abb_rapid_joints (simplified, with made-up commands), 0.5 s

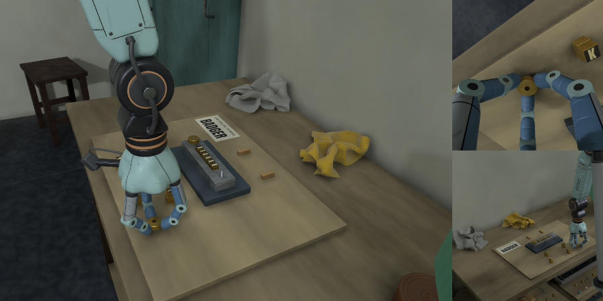R joints -4 26 132 -3 13 -32, 335 23 29, 1 0 -100, 78 62 0, 19, tips 0 -18 145, 15 8 146, -15 9 145. Torso joints 260. Base. Camera 298 -417 449, 29 79 -53, 95 -31 5
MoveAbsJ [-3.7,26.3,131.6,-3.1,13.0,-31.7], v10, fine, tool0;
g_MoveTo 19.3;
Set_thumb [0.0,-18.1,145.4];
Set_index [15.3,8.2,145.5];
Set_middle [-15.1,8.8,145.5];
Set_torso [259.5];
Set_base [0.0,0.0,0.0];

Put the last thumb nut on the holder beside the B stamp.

MoveAbsJ [-5.2,18.3,128.3,-3.0,24.1,-50.3], v150, fine, tool0;
g_MoveTo 4.1;
Set_thumb [0.0,-7.8,141.5];
Set_index [1.4,0.1,137.5];
Set_middle [-2.0,1.0,138.4];
Set_base [-0.1,-0.2,0.0];
